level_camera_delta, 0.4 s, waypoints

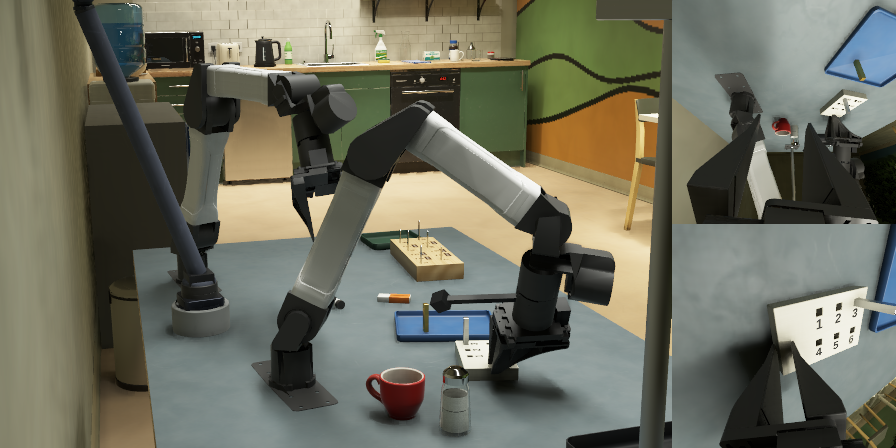R 224 499 1276, -3 90 43, -8 -43 90, 17. L -19 351 1507, 16 84 -51, 99 -12 11, 50. Camera 526, 0 22 98, 100 2 0

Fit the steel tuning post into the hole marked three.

R571500496499515498498 L500501502501499500500
